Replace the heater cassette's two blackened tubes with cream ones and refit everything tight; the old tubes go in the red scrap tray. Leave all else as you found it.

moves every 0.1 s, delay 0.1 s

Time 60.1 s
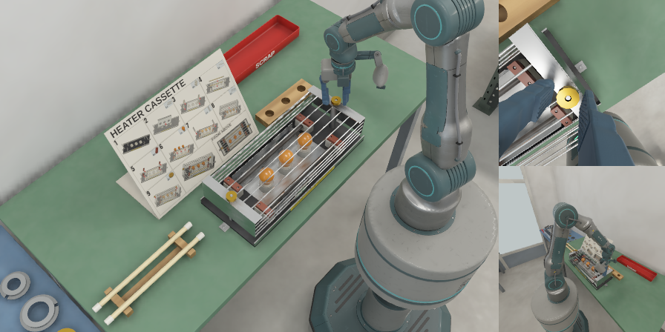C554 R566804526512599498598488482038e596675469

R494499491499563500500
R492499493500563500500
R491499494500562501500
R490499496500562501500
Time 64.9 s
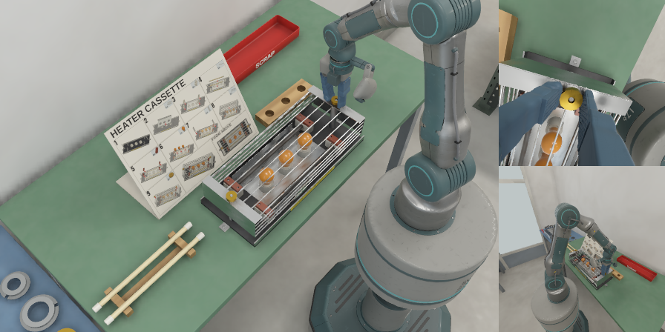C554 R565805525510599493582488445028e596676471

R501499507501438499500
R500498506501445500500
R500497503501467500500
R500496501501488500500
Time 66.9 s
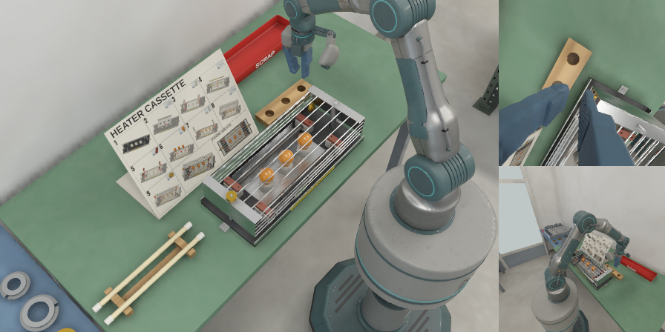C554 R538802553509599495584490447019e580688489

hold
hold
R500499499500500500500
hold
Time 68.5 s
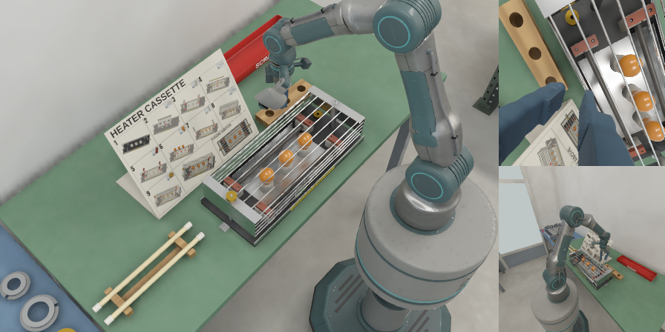C554 R518800515502600500491500400028e578680467

R472497447500544504500
R472497447500544504500
R472497447499543505503
R472497447499543505500
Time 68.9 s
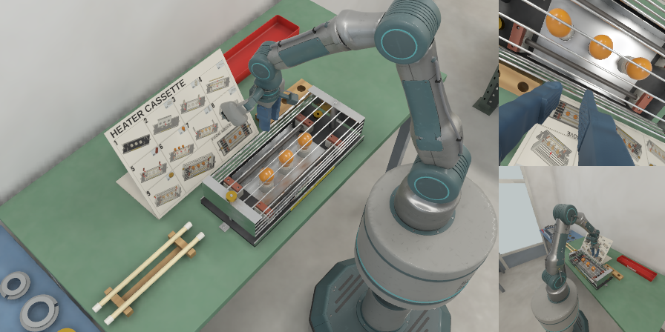C554 R506799493499600502435501424031e576678459

R473497447499544505500
R472497447498544505500
R472497447498543505504
R472497448497543505500
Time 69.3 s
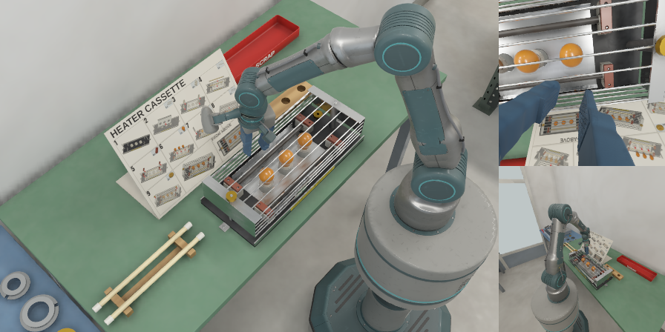C554 R496799475495600504405496468031e574678453

R473497450497541505500
R477497456497537505500
R481497464497530504500
R487497474498522503500
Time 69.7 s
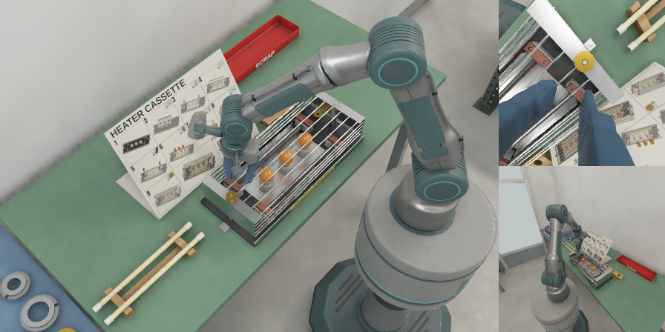C554 R485798455491599505404490525035e569680446

R492498484498514502500
R497499492499507501500
hold
hold
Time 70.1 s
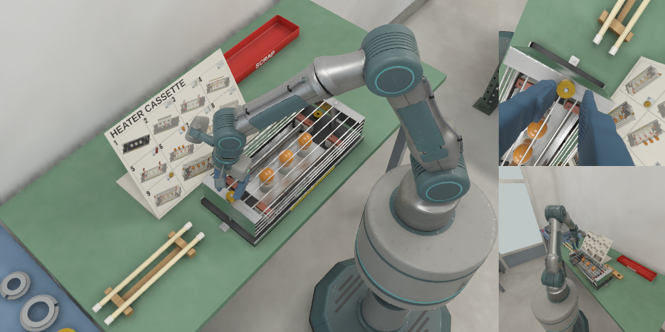C554 R481798447490599506412488546035e567681443

R502498500
hold
hold
R502498501
hold
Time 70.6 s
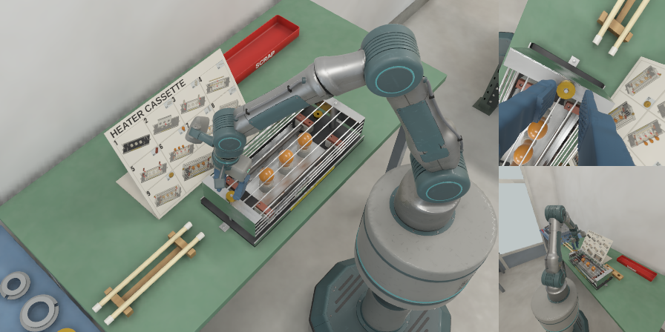C554 R481798447490599506412488546035e567681443

hold
hold
R503504500
R504509499
R504515499
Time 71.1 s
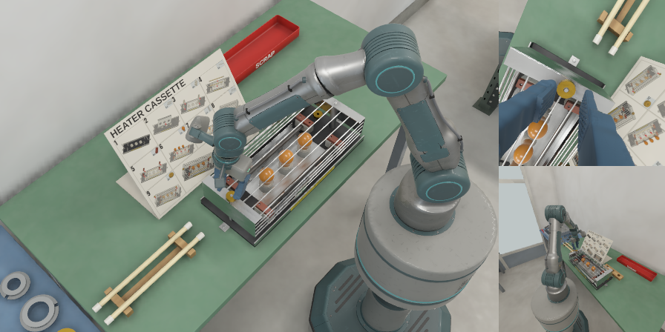C554 R481799447490599506412488546035e567681443

R503517499
R504515499
R504509499
R504503499
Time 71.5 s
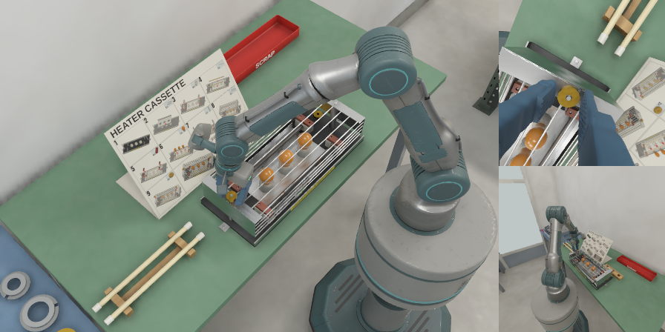C554 R482805447490599506412488546035e564683443

hold
hold
R502499500500500500484
hold
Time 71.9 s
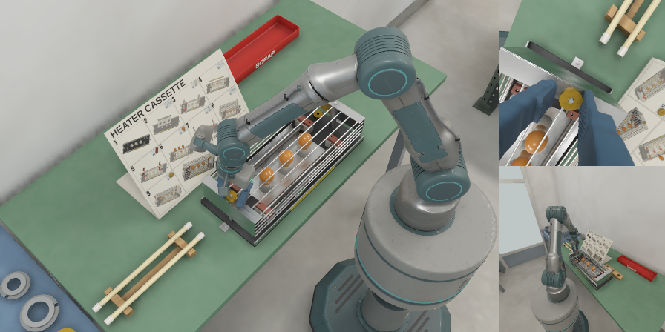C554 R482806446489599506412488546035e564683443

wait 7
R501499500
hold
hold
R501499497500477500500
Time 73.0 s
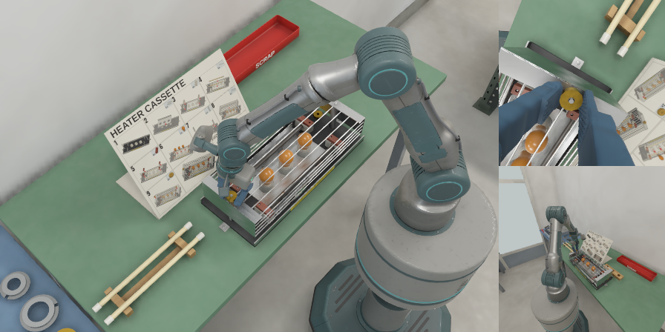C554 R482806446489599506412488546028e564683443

R500499494500454500500
R501499493500441500500
R503499493500441500500
R504499493500441500500
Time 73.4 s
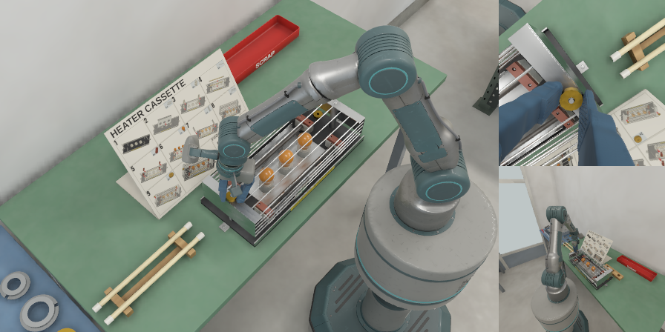C554 R482806444488599498402488487028e565683444

R506499494500441500500
R507499495500441500500
R508500496500441500500
R508500498501441500500
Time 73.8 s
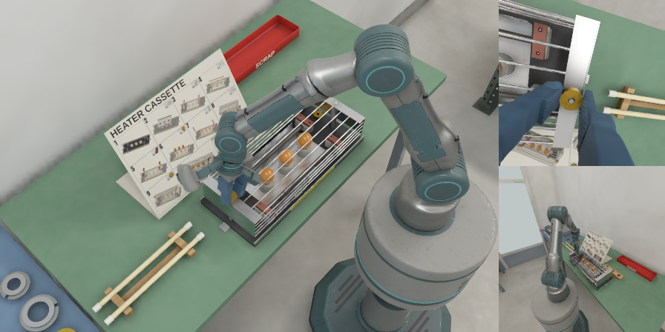C554 R483806442492599490435488425028e564683445

R509500499501441500500
R509500501501441500500
R509500502501441499500
R508500504501441499500
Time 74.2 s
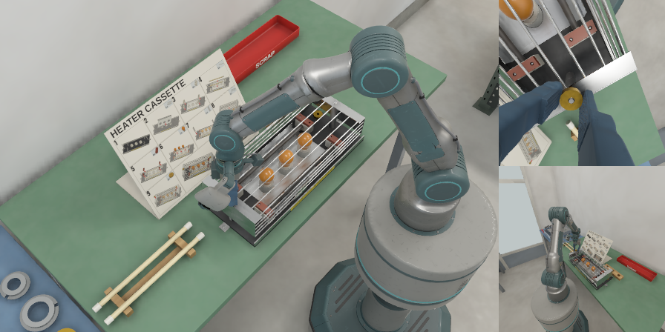C554 R486806441501599488512488402028e562684445

R507500505501441500500
R506500506501440500500
R505500507501440500500
R503500508501441500500
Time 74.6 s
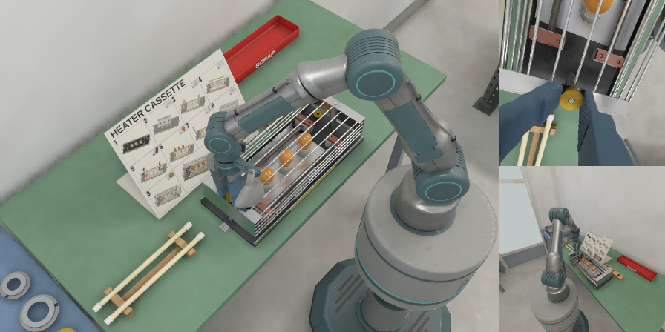C554 R489806442510599493581488443028e559686444

R502500508501441500500
R500499508501441500500
R498499507501441500500
R497499507501441500500
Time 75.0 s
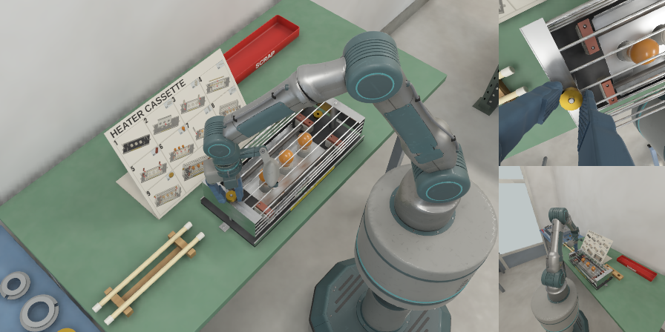C554 R490806445512599502597488522028e559686443

R496499506501441501500
R495499504501441501500
R494499503501445501510
R497499503501464500500
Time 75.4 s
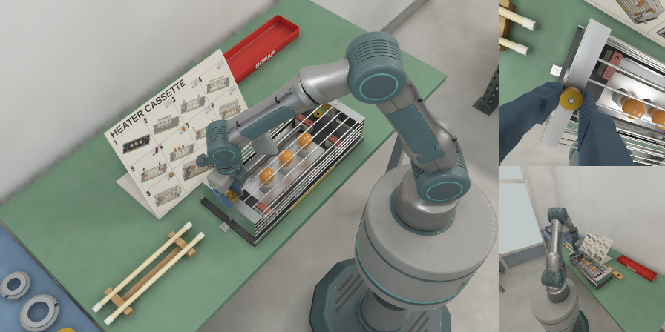C554 R488806448506599510549488586028e560685442

R500498503501489500500
R505497502500520501500
R509496500500544501500
R510497497500556500500
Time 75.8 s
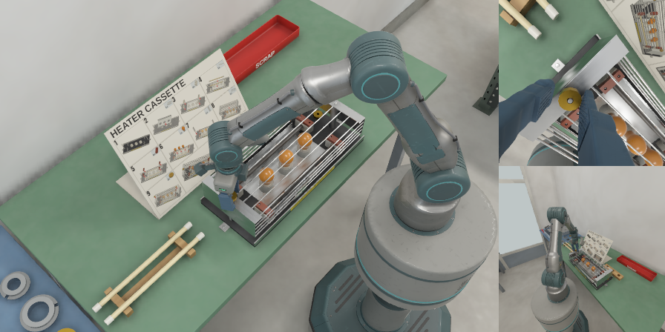C554 R488806449505599511538488592038e561684442

R508498494500558500500
R507499492499558500500
R506499492499557500500
R504499491499557500500
